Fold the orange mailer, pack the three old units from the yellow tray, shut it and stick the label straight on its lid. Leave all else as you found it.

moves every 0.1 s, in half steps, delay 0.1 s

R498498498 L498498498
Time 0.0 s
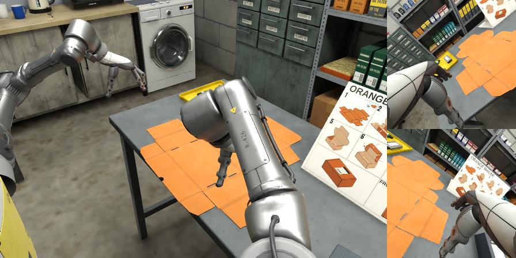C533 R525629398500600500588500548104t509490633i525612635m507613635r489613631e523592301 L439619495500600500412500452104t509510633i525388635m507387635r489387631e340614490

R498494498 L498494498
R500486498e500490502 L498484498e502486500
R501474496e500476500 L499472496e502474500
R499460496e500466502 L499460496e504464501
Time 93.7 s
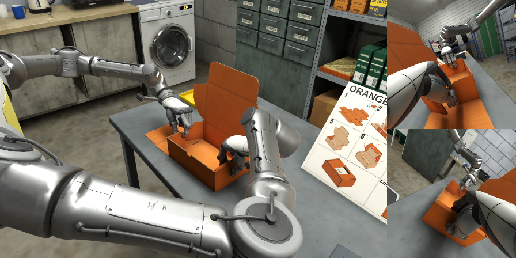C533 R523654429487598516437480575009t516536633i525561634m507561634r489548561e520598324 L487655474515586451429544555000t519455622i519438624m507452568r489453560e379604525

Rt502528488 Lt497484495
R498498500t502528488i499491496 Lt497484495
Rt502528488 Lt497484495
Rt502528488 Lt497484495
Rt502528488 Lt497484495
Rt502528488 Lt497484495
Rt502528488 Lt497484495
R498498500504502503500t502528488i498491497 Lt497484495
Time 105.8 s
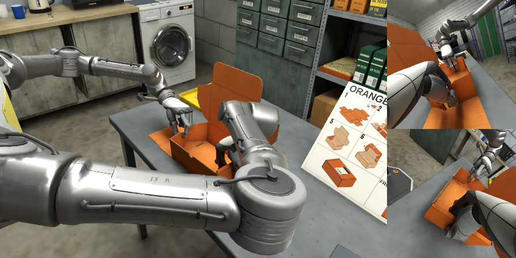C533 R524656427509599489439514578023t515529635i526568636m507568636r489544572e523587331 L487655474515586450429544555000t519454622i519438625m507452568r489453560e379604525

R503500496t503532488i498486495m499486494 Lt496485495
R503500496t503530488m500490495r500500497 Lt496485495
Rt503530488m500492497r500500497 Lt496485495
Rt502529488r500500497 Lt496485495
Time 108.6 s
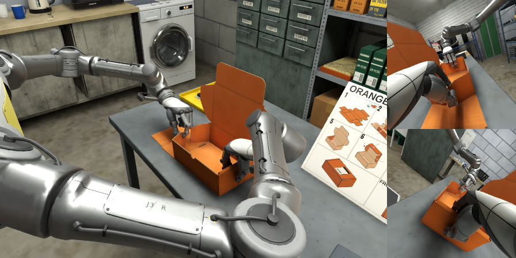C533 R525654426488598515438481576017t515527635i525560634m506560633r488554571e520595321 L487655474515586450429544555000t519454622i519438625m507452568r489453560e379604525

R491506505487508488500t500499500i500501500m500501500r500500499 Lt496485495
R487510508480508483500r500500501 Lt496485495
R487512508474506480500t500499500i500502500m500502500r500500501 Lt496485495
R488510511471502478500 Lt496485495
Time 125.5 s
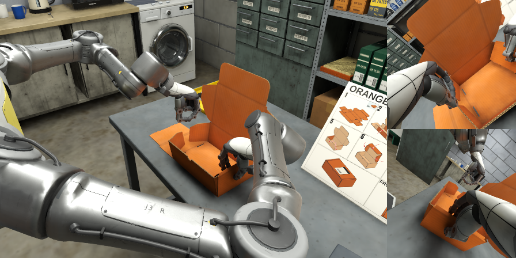C533 R524652425486597518441477577025t515529634i526570635m507570635r489547560e520594319 L492636472500600499417500445000t518458621i521444623m507452569r489454562e405589521

Rt496509498 Lt500499500i500501500m500500503r500501503
Rt496509498 Lt501495498i501506497
Rt496509497 Lt502490497i502510495m500500499r500499500
Rt496509497 Lt501494498i501506497m500500497r500499497
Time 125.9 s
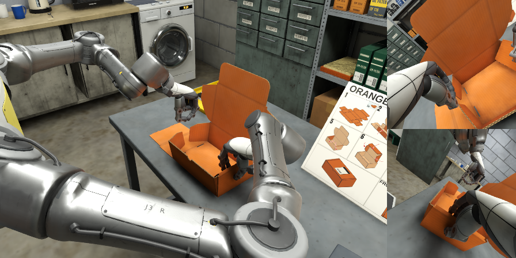C533 R524652425486597518441477577025t515529634i526570635m507570635r489547560e520594319 L492636472500600500419500442000t519457621i521445622m507452572r489455564e405589521

Rt495509498 Lt500501500i499499500
Rt495509498 Lt500502501i499498501m500500498
Rt495509498 Lt499506505i499490507m500502506
Rt495509498 Lt495522513i499470515m499498532r500501502
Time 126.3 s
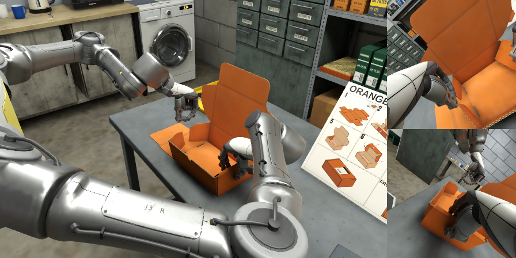C533 R524652425486597518441477577025t515529634i526570635m507570635r489547560e520594319 L492636472500600500419500442000t518459622i520443623m507452569r489454561e405589521

Rt495509498 Lt493538513i503453511m498473556r500501505
Rt495509498 Lt493537507i505457502m499445554r500503507
Rt495509498 Lt495529499i506477498m501439530r500502507
Rt495509497 Lt498517497r500501505
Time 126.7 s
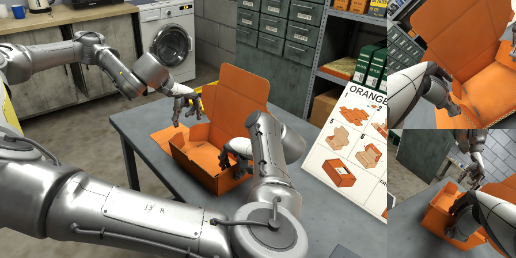C533 R524652425486597518441477577025t515529634i526570635m507570635r489547560e520594319 L492636472500600500419500442079t510498636i524392636m505414633r489457568e405589521

Rt495509497 Li501498499m501484500
Rt495509497
Rt495509498 Lt500499501i500499500m500502500
Rt495509498 L498502502t501494501i500501500m500504500
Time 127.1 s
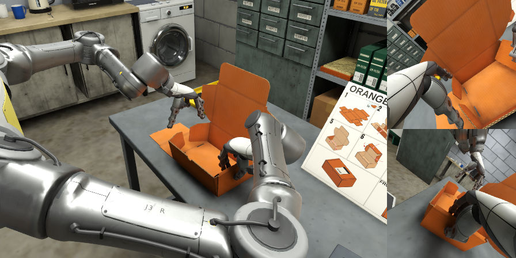C533 R524652425486597518441477577025t515529633i526570635m507570635r489547560e520594319 L492636472500600500419500442104t509510633i525391636m507388636r489457571e405589521

Rt495509498 L498504502t501495501m500505500
Rt495509498 L500508502i500503500m500504500
Rt495509498 L502510502500500498500i500503499m500504500
Rt495509498 L504510503e509502495
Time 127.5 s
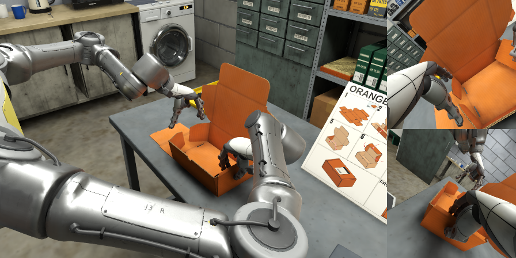C533 R524652425486597518441477577025t515529633i526570635m507570635r489547560e520594319 L492637472500600500419500442096t509505634i525393636m506393635r489457571e405590521

Rt495509498 L504510503502500498500e508498497
Rt495510498i500496499 L501510504t500498499e509504495
Rt495509498 L499512504500498498500t500499500i500502500m500502500
Rt495509498m500493497 L500514502t500501500i500500501m501500500
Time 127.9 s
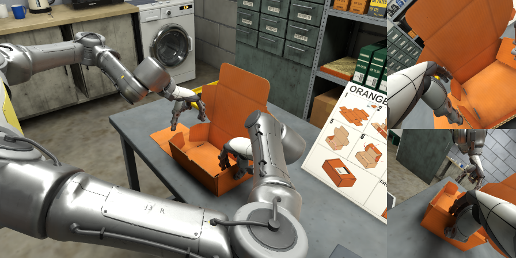C533 R524652425486597518441477577025t515529634i526570635m507570635r489547560e520594319 L493640473501600501419502442091t510503634i525396635m506396635r489457571e405591520

Rt495509497i499496499 L498514500t500499500i500499500m500499500
Rt495509497 L498514500i501500500m500499500
Rt495509498 L498512502
Rt495510498 L498510502
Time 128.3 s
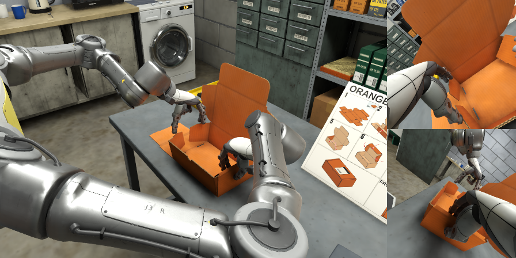C533 R524652425486597518441477577025t515528633i526570635m507569634r489547560e520594319 L493643473502600501419502441090t510502634i526396635m507396635r489457571e405593520

Rt495510498 L498506500
Rt495510498
Rt495509498
Rt495509498
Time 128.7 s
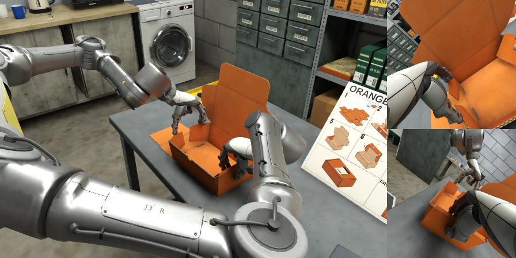C533 R524652425486597518441477577025t515529634i526570635m507569634r489547560e520594319 L493643473502600501419502441090t510502634i526396635m507396635r489457571e405593520

Rt495510498
Rt496506498i500497499m500496498 L496506499
R498502502t499501500i500499500m500499500
R497502504t500499500i500501500m500501500
R499502504 L498508500
R499504504t500499500i500501500m500501500
Ri500501500m500501500 L498510500500502500500t500499499
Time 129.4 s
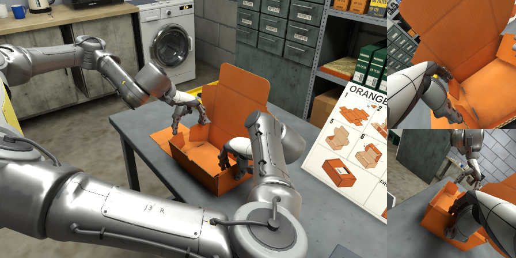C533 R524652426486597518441477578029t515526634i526572635m507571635r489547560e520595319 L493643473502600501419502441090t510502634i526396635m507396635r489457571e405593520

Rt500499500i500502500m500502500
R498500502
Lm501499500
Lt500498501
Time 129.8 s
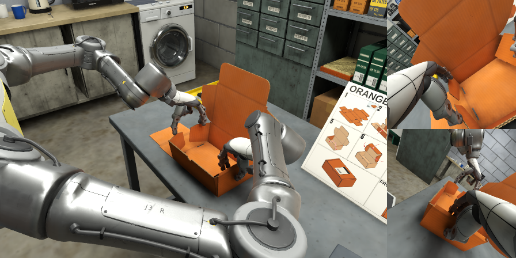C533 R524653426486597518441477578032t514525634i526574635m507573635r489547560e520595319 L493644473502600501419502442091t510503633i526396635m507396635r489457571e405593520

Lm501500501
Ri499500500
R498500502
R500500502 Lt500497501m500499501
L496510499500500500500
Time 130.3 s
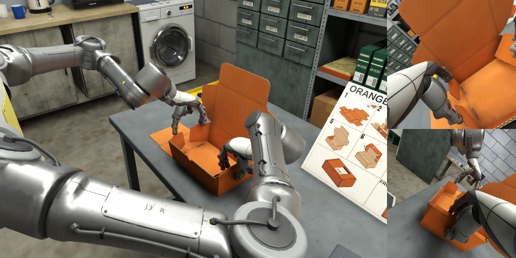C533 R524653426486597518441477577033t514525634i525574635m507574635r489547560e520595319 L493643473502600501419502442091t510503633i526396635m507396635r489457571e405593520

Ri501499500
Rm499499500
hold
Lt500498500
Lt501496500i500504500m500504500
Rm501498499 L498512498t501493500i500508500m500507500
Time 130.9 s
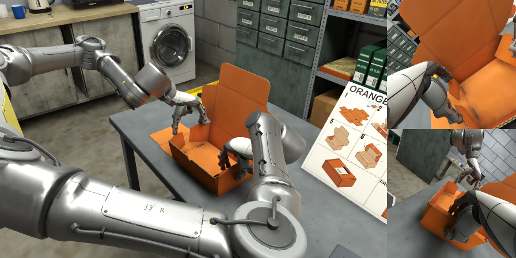C533 R524653426486597518441477577033t514525634i526574635m506574635r489547560e520595320 L493643473502600501419502442090t510503634i526396635m507396635r489457571e405593520

L498512498500502500500t502490500i500510500m500511500
Ri499499499 L499512496t502488500i500505500m500512500
L499512496t501494500i500505500m499505500
Rm500499500 L501512496500502498500t501494500m499505500
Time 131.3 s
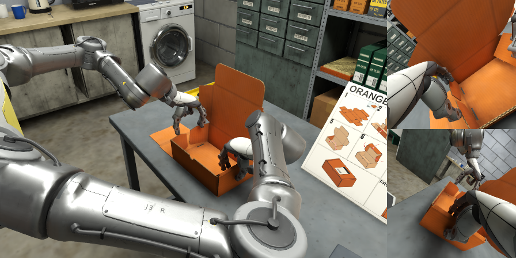C533 R525653426486597518441477578032t514524634i526573635m507572634r489547560e520595320 L494644472502600501418502443072t511493633i526406635m507405635r489457571e406594520

L501512496t500491500i499504500
Rt500501499 L499512496500502500500t501479499i499509499m500510499r500500497
L499510496t502473497i499513499m500513498
L500510498500502500500t501483498i500507499m500509499r500500497
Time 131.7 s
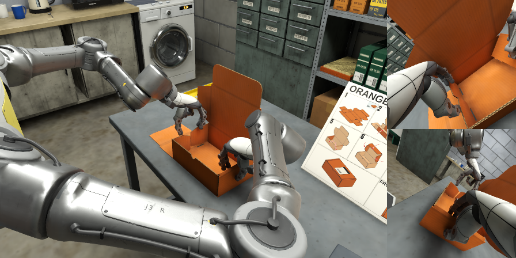C533 R525653426486597518441477578032t514524633i525573635m507572634r489547560e520595320 L495645471502600501417502444043t514475633i525417635m506414634r489457569e407594519

Rt500500501i500503501m500502501r500499503 Lt498500500i500499500m500502501r500500497
Rt500503500i500501500m500500501r500497510 L496504499t497515503i501495501m501497503r500500503
Rt500508499i500498500m499498500r500498507 Lt497516502i501493501m501492503
Rt500506499i500498500r499500500 Lt498513501i500493501m501488503
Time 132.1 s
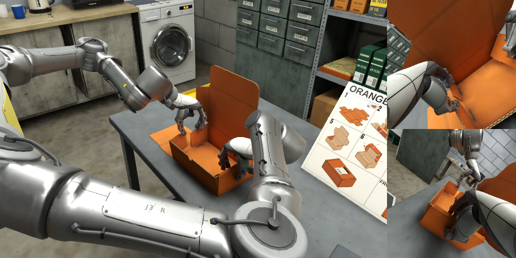C533 R525653426486597518441477577033t514525634i525574635m507574635r489544567e520595319 L495645471502600502417503445046t514479634i526416635m507418634r489457569e407595519

Rt500504499i500498500m500497499r500500497 Li500495500m500486502
Rt500502500r500501497 Lm500486502
Rt499501500m500499500 Lm500486503
Rt499501500r500500501 L498502502500500500500m500486503
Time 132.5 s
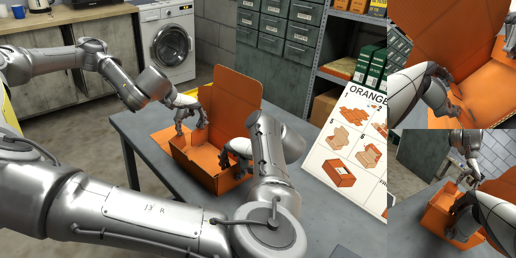C533 R524653426486597518441477577030t515526634i525573635m507572635r489545565e520595320 L495644471503600502417503445061t512489634i526410635m507413634r489457571e407594519

Rt500502500m500498500
Rt500502500 Lm500488502
hold
hold
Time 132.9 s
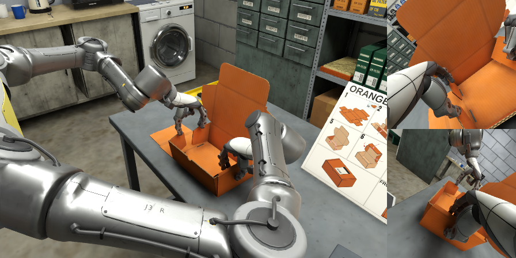C533 R524653426486597518441477577030t515526634i525573635m507572635r489544566e520595320 L495643470504600503417505445064t512489634i526410635m507407635r489457571e407594519

Rt499502499r500500501 L497520504495500505500m501494501
Rt499502500 L497526504495500507500m501497501
Rt499501500r500499502 L497524504m500499502
Rt499501500m500499500 L497520504m500497502
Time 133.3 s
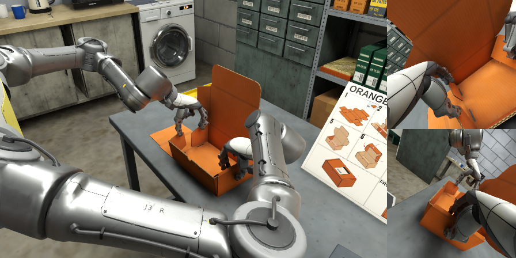C533 R524653426486597518441477578030t515526634i525573635m507572635r489544567e520595320 L495645471503600502417503445064t512489634i526410635m507408635r489457571e407595519

Ri500500501r500500502 L497516504495500503500
Lm500495503
Rr500500501
Lt500502500i500497500m500492503
L495516503495500507500t499503499i500496500m500490502
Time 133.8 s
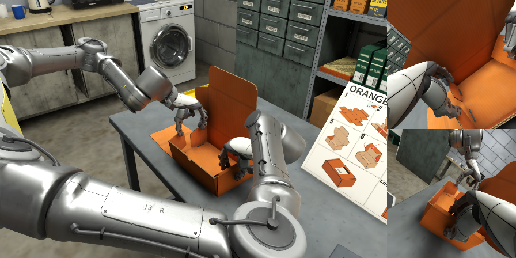C533 R524653426486597518441477578030t515526634i525573636m507572636r489544569e520595320 L495645471503600502417504445064t512489634i526410635m507409635r489457571e407595519

Rr500500501 L497514504492500511500
L499514504490500513500t500502500m501489502
L499512504488502514500
L499510504487502518500m501488503
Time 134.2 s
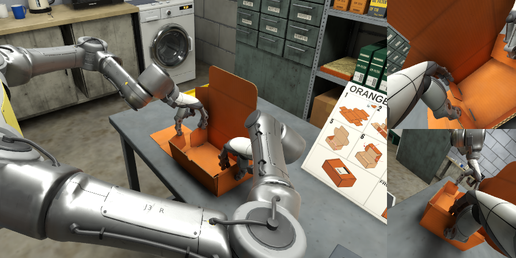C533 R524653426486597518441477578030t515526634i525573636m507572636r489544570e520595320 L495645471499600500417499445069t512492634i526406635m507409634r489457571e407594519

L499510504487502518500
L499510504490504515500m500488503
L495512503490506511500m500487503
L494514503493506509500
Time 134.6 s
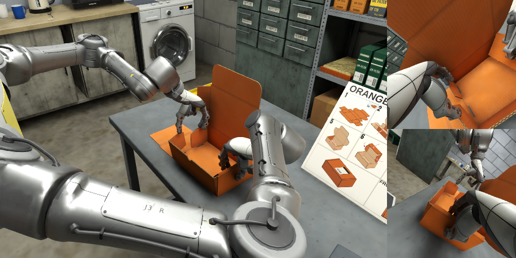C533 R524653426486597518441477577030t515526634i525573636m507572636r489544570e520595320 L495643471490599494416488447070t512492634i526406635m507407635r489457571e408591519

L492516503495508507500m501487502
L492518503497508504500
L492520501500506500500
L492522501501502496500
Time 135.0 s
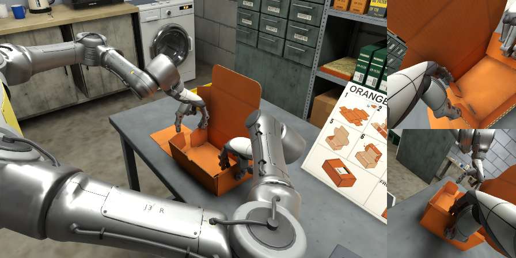C533 R524653426486597518441477577030t514526634i525573636m507572636r489544570e520595320 L495643471489599494413488452070t512492634i526406635m507406636r489457571e407591520

L492522501501502494500m501487501
L494522501501500496500
L496520501500500498500
hold
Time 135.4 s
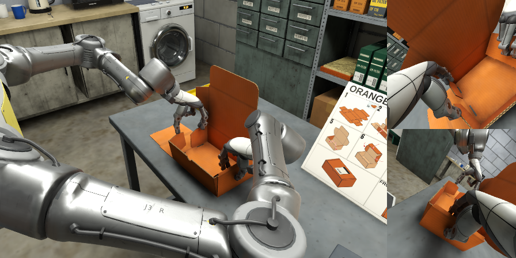C533 R524653426486597518441477578031t514526634i525573636m507572636r489544570e520595320 L494644471496600498412495452070t512493634i526406635m507406635r489457571e405593520

L496520501
hold
Lt500499500m500491502
Lt500498500i500502500m500496501
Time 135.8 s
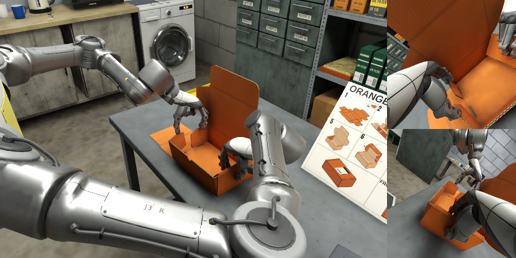C533 R524653426486597518441477578031t514526634i525573636m507572636r489544570e520595320 L494644471496600498412496452072t511493634i526406635m507403635r489457571e405593520

Lt501495500i500505500m499504500
L496520501498500502500i500505500m500505500
L496520501498502500500t501495500m500505500
L496520501500502498500m500505501
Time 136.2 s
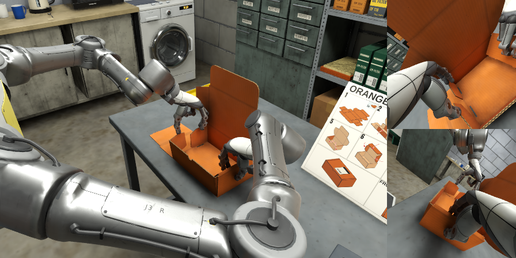C533 R525653426486597518441477578030t515526634i525573636m507572636r489544570e520595320 L495644471497600498412496452065t512489634i526411635m507405634r489457571e405593520

L496520501500502498500
L494520501500502498500m500501501e500508498
L494522501500502498500t500490500i500505500m500504501r500499499e500508498
L496522501500502498500t501482498i499510499m500508500r500500497
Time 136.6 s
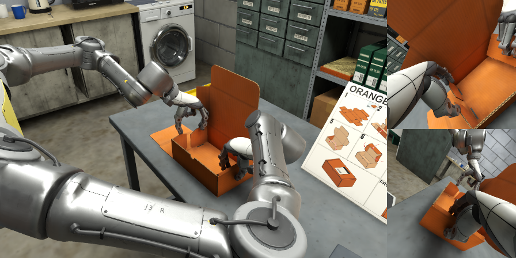C533 R524653426486597518441477578030t514526634i525573636m507572636r489544570e520595320 L495645472500600500411500454060t513485633i526411635m507408634r489457571e404594520

Lt501485499i499508500m500508500r500500497
L495522503500500498500t500492499i500501500r500500497
Lt498511501i501495500m500503502r500500503
Lt497516501i501492500m500499503
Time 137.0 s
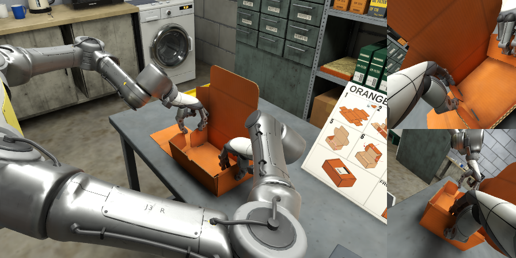C533 R525653426486597518441477577030t515526634i525573636m507572636r489544570e520595320 L495645472503600502411503455039t515471633i525419635m507413633r489457568e404594520

Lm500498503
Lm500498503
Lm500498504
L498500502500500500500
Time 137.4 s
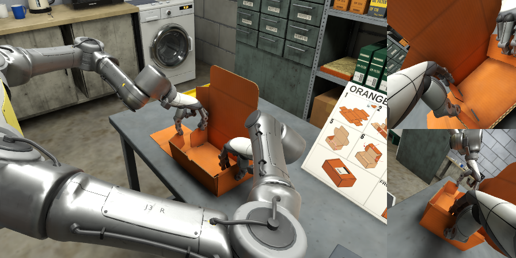C533 R524653426486597518441477577030t515526634i525573636m507572636r489544570e520595320 L495645472504600502411504455059t513487634i526412635m507412633r489457571e403595520

Lm500498504
hold
Lm500497501
hold
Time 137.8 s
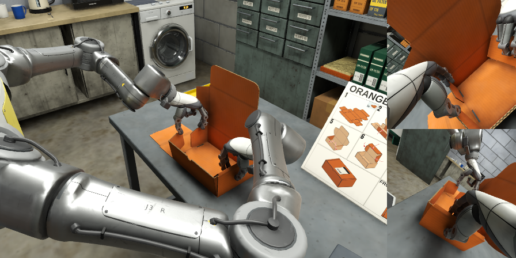C533 R525653426486597518441477577030t515526634i525573636m507572636r489544570e520595320 L495644472505600503411506455059t512487634i526412635m507413636r489457571e403595520

L498510502
L496514499495500503500m501496501
L494518499495500505500
L494518501
Lm500495501
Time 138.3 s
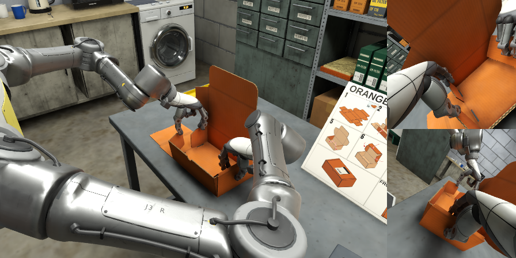C533 R524653426486597518441477577030t514526634i525573636m507572636r489544570e520595320 L495645472504600502411504455059t512487634i526412635m507412635r489457571e403595520

Lm500495502
hold
L496516501495500505500t500501500i500498500m500493502
L498512502490496513500t499505500i500495500m500489502
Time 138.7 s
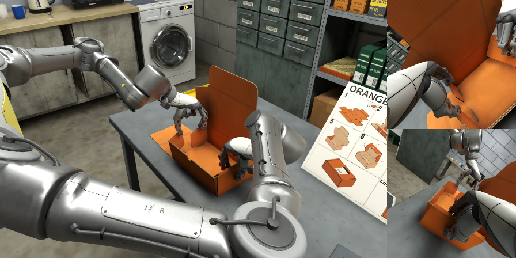C533 R524653426486597518441477577030t514526634i525573636m507572636r489544570e520595320 L495645472504600502411504455060t512487634i526411635m507412634r489457571e403595520

L502506502487490522500t499508500i500492500m500484502
L504504501484488528500t498510500i500490500m500479502
L502502500484488528500t498510500i500489500m500474501
L498506500487492520500t498509500i500491500m500470500
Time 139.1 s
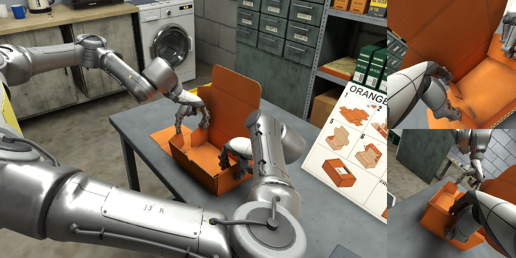C533 R524653426486597518441477577030t514526634i525573636m507572636r489544570e520595320 L495643471489599493415487448080t511499634i526399635m507405634r489457571e409591519

L496510499490494515500m500470499
L494512499493494509500m500470499
L494516499495494505500m500472498
L492522499497494504500
